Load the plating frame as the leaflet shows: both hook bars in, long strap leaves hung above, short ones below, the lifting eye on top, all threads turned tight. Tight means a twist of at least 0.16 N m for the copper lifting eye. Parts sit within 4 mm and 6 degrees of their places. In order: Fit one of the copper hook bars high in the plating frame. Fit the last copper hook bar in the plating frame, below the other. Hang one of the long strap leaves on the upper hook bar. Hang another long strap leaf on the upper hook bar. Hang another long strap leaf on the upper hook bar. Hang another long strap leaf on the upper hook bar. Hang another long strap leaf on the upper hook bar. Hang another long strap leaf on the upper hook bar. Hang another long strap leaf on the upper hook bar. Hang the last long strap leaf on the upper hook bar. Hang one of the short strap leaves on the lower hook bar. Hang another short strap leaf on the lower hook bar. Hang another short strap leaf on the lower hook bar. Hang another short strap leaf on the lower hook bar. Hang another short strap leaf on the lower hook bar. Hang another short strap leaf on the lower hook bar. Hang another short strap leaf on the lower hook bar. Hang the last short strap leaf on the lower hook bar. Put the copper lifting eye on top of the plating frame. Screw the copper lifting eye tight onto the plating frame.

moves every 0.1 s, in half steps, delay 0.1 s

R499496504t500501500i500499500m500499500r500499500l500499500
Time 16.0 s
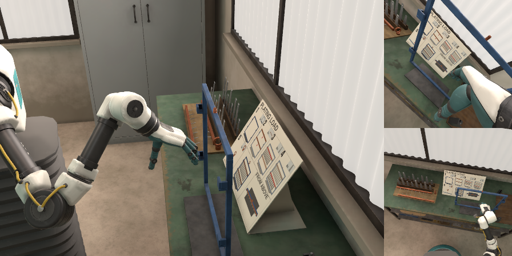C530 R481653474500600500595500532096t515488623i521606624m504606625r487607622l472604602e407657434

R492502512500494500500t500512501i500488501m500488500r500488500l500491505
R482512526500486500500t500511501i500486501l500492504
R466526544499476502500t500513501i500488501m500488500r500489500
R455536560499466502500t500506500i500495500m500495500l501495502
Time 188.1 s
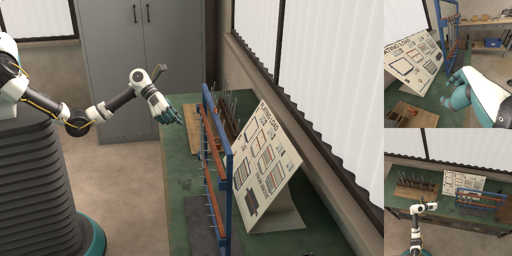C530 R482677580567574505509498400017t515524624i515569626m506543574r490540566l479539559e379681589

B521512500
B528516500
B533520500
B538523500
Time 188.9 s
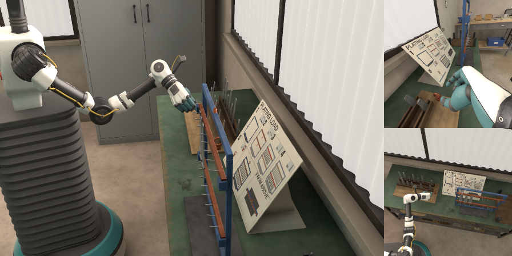C530 R501677603567574505509498400017t515524624i515569626m506543574r490540566l479539559e397681613

B548529501
B547528500
B544526500
B540524500
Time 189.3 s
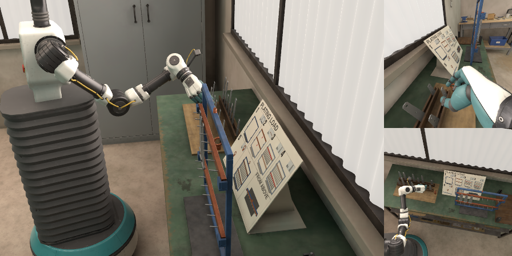C530 R516677622567574505509498400017t515524624i515569626m506543574r490540566l479539559e412681631

B535522500
B530518500
B524514500
B517510500
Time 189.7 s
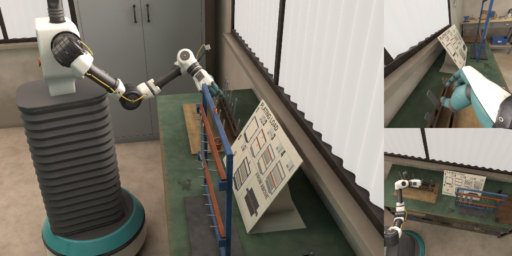C530 R528677638567574504509498400017t515524624i515569626m506543574r490540566l479539559e423681645

B510506500
hold
hold
hold
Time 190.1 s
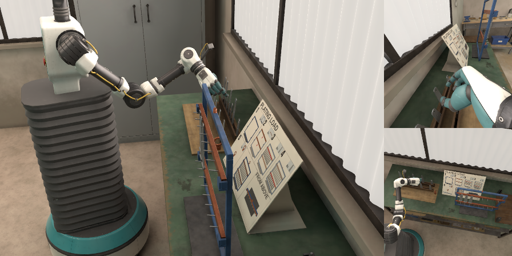C530 R530677641567574504509498400017t515524624i515569626m506543574r490540566l479539559e427681650

hold
hold
hold
hold
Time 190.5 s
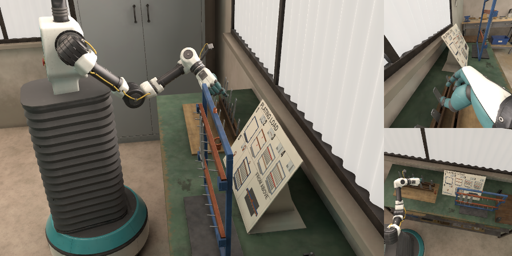C530 R530677641566575505509498400017t515524624i515569626m506543574r490540566l479539559e427681650

hold
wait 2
R506516495t500497500i500503499
R513536491t500496500i500504499
R530558490
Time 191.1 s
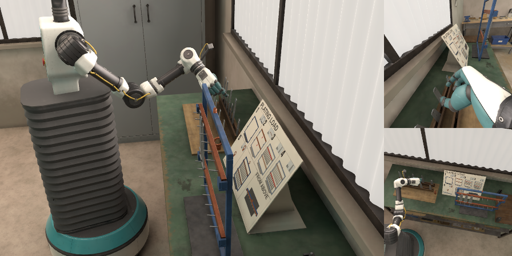C530 R531678640567574505509498400017t515524624i515570626m506543574r490540566l479539559e427681649

R542564494i500502500
R544556499501500498500
R535540502
R520520504
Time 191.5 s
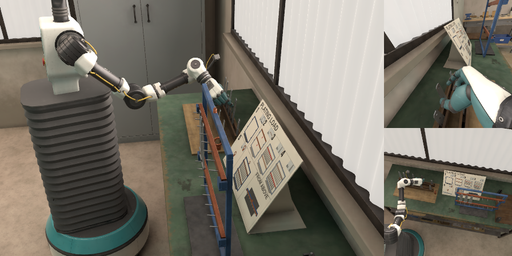C530 R538690639567575504509498400022t515521624i515573625m506544574r490540566l479539559e429680646

R508508502
hold
hold
hold
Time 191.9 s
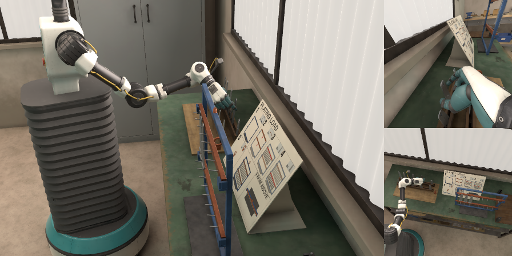C530 R541693639567574505509498400023t515521624i515573625m506543574r490540566l479539559e430679646

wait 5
R499498502502500501500
hold
hold
hold
Rt501506500i500495500
Rt500512500i500489500
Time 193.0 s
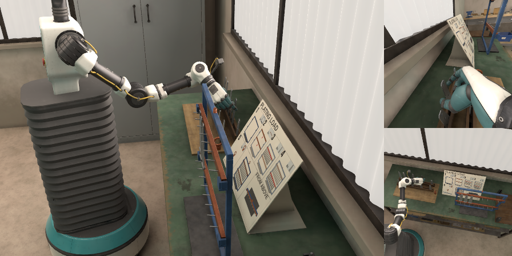C530 R541694639567574505509499400023t515521624i515573625m506543574r490540566l479539559e431679646

hold
Rt500502500i500498500
Rt501504499i501496499m500500497r500500498l500500498
Rr500500497
Rt500505499i500495499m500500497l500500497
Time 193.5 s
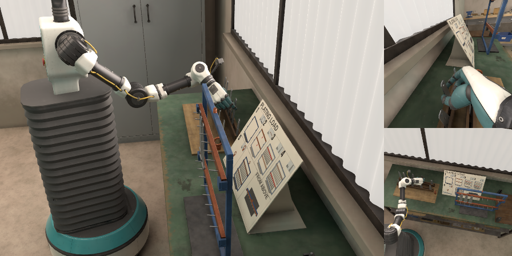C530 R541694639567574505509499400010t515530624i515566625m506544574r490540566l479539559e431679646

Rm500500497r500500497
Rm500500497r500500497l500501498
Rt501505499m500500497l500501498
Rr500501498
hold
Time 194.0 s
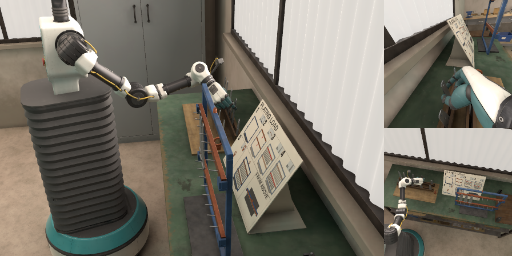C530 R541694639567574505509499400008t515531624i515564625m507544568r491540561l479540555e431679646

hold
R489494501
R482490499
R482476499
R487458500
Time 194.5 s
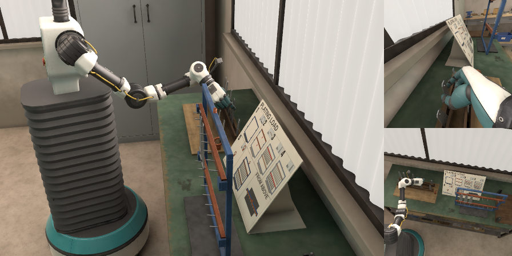C530 R540693639567574505509499400008t515531624i515564625m507544568r491541560l479540554e430680646

R491432502
R489412501
R482396499
R475388499
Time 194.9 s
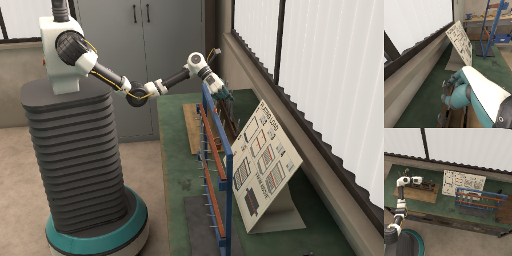C530 R538682639567574505510499400008t515531624i515564625m507544568r491541560l479540554e431679647

R470384495
R469386491
R463406462499502496500
R459432434501502490500
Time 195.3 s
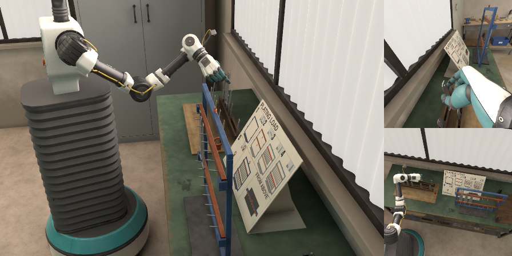C530 R533661638567574506510499400008t515531624i515564625m507544568r491541560l479540554e435674649

R457456408502500488500t499504499i501495499m500500499r499501499
R458468398502500486500
R457474393500500485500
R457476393501500484500
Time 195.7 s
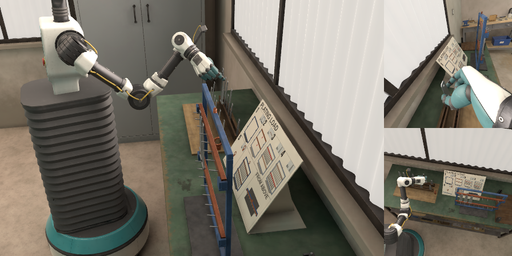C530 R525651619573568506509499400008t514531624i515564625m507544567r490542559l478540554e435677637

R456476395501500484500
R456476395500500485500
R462478405500500487500t502505499
R463478414502500488500
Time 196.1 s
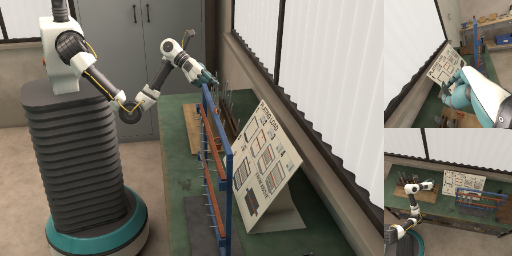C530 R517647598580560507509499400008t514531624i515564625m507544567r490542559l478540554e430681610

R470482434501500490500
R477484451500500494500
R487490475501500496500
hold
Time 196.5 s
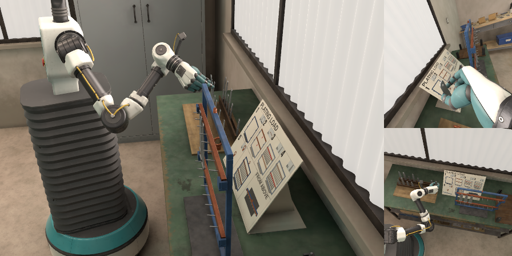C530 R513644586583555507509499400008t515531624i515564625m507544567r490542559l478540554e420673578

hold
hold
R499496502
hold
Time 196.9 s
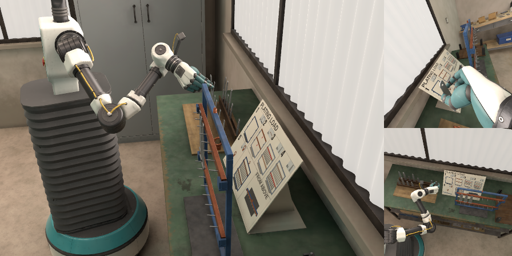C530 R512644585584554507509499400008t515531624i515564625m507544567r490542559l478540554e418670573

hold
hold
hold
R501496504
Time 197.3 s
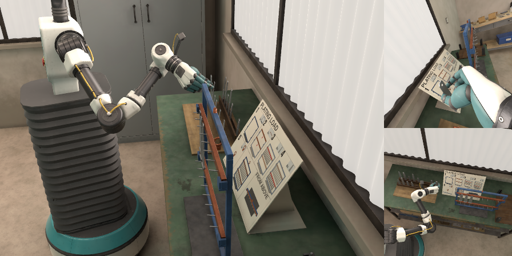C530 R512644585584555507509499400008t515531624i515564625m507544567r490542559l478540554e418669573

R500496506
hold
R499496504
hold
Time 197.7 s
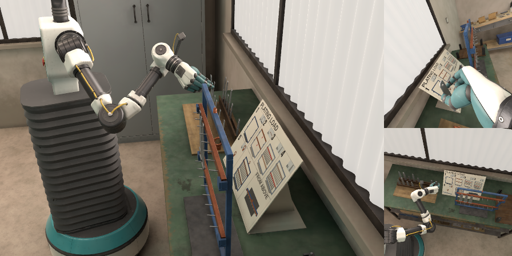C530 R513644585584554507509499400008t515531624i515564625m507544567r490542559l478540554e419670574

hold
hold
B497498500
B492494500
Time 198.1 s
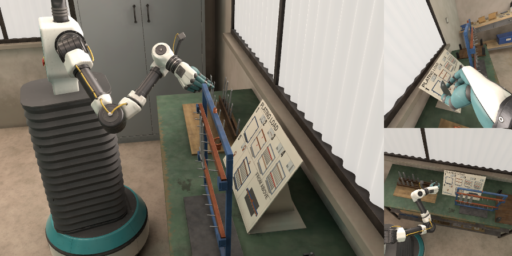C530 R513644585584554507509499400008t515531624i515564625m507544567r490542559l478540554e419670574

B486490500
B481487500
B477484500
B473481500
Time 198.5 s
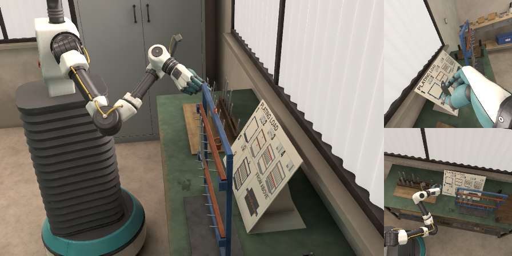C530 R508644579584555507509499400008t515531624i515564625m507544567r490542559l478540554e415670568

B469478500
B466476500
B463475500
B460473500
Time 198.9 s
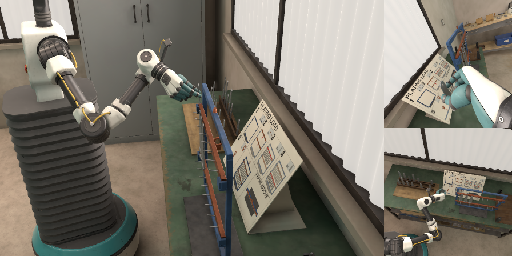C530 R500644567584554507509499400008t515531624i515564625m507544567r490542559l478540554e406670556

B459471500
B459471500
B459471500
B459471500
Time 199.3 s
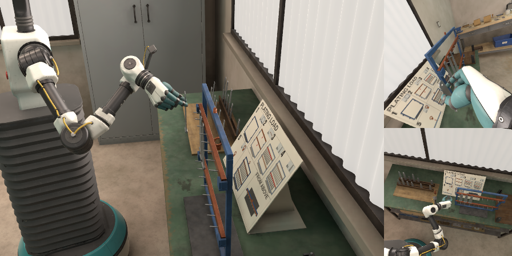C530 R487644548584555507509499400008t515531624i515564625m507544567r490542559l478540554e394670539

B460471500
B462473500
B464475500
B467477500
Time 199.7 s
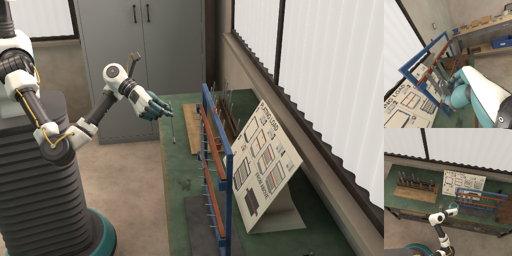C530 R475644530584554507509499400008t515531624i515564625m507544567r490542559l478540554e383670522

B471480500
B475483500
B479485500
B484488500
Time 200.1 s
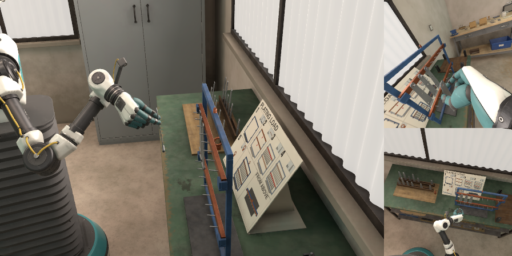C530 R467644518584554507509499400008t515531624i515564625m507544567r490542559l478540554e374670509

B489492500
B494496500
hold
hold
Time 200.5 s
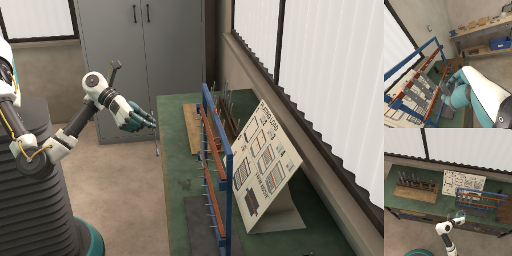C530 R464644514584554507509499400008t515531624i515564625m507544567r490542559l478540554e370670504

hold
hold
hold
hold
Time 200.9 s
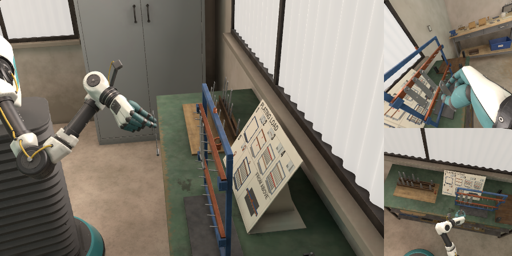C530 R464644515584554507509499400008t515531624i515564625m507544567r490542559l478540554e370670503

hold
hold
R514496488
R534496469
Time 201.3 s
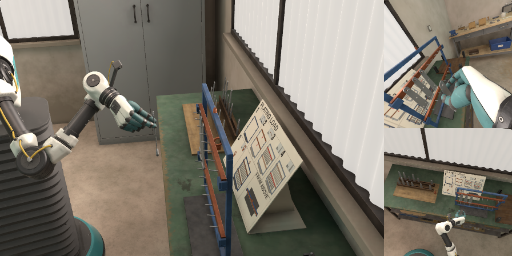C530 R464644514584554507509499400008t515531624i515564625m507544567r490542559l478540554e370670503

R555498448
R565498438
R570496433
R573494432
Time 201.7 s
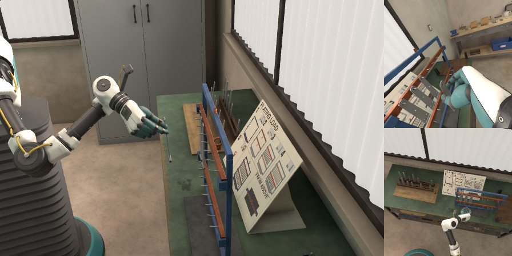C530 R476644504583555508509499400008t515531624i515564625m507544567r490542559l478540554e372665499

R573496432
R570498433
R564500452
R553502476
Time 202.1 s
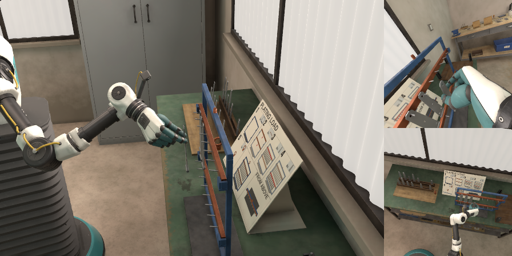C530 R490645490583555508510500400008t515531624i515564625m507544567r490542559l478540554e378662503

R535502496
R516498503
hold
hold
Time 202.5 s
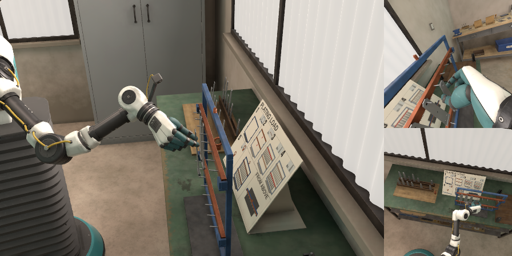C530 R497646489583555508509499400008t515531624i515564625m507544567r490542559l478540554e385663511

hold
R498496501498500499500
hold
hold
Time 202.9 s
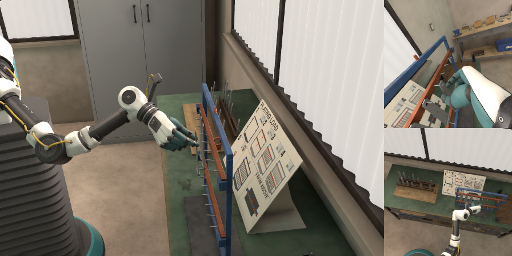C530 R497646489584555507509499400008t515531624i515564625m507544567r490542559l478540554e385663511

hold
hold
hold
R496494501
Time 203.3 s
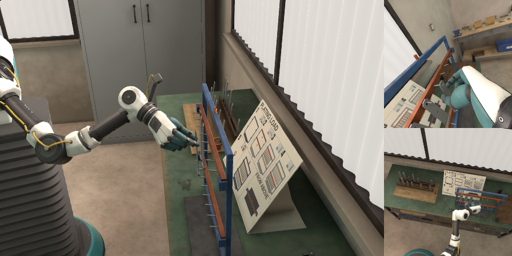C530 R497646489584555507509498400008t515531624i515564625m507544567r490542559l478540554e385663511

hold
hold
R496496501
hold
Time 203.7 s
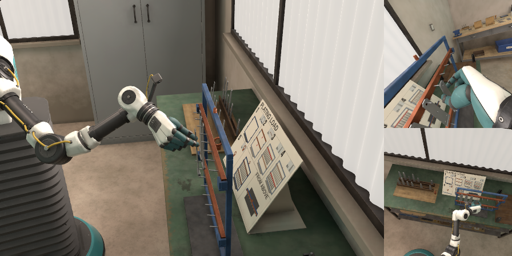C530 R497646489584555507509498400008t515531624i515564625m507544567r490542559l478540554e385663511

hold
R503496503
R511496505
R515498507
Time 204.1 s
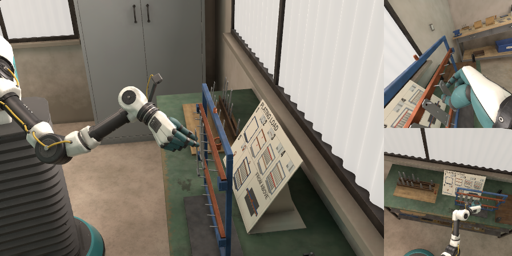C530 R497646489584555507509499400008t515531624i515564625m507544567r490542559l478540554e385663511

R515498507
R511500503
R510498503
R506498502
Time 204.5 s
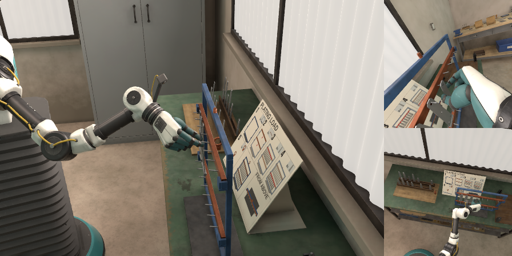C530 R501647489583555507509498400008t515531624i515564625m507544567r490542559l478540554e388663515

hold
hold
hold
R506500502
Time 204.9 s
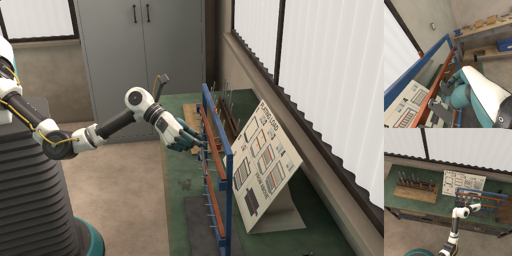C530 R501647489584555507509498400008t515531624i515564625m507544567r490542559l478540554e389662516

R516502503
R513502504
R505496504
hold
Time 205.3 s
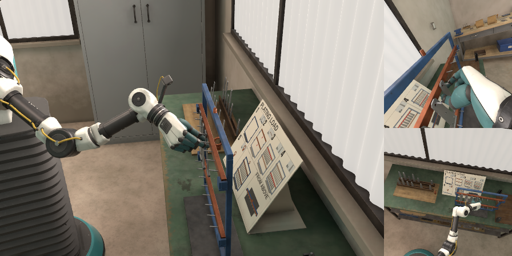C530 R504648490583555507509498400008t515531624i515564625m507544567r490542559l478540554e391662519

hold
hold
hold
hold
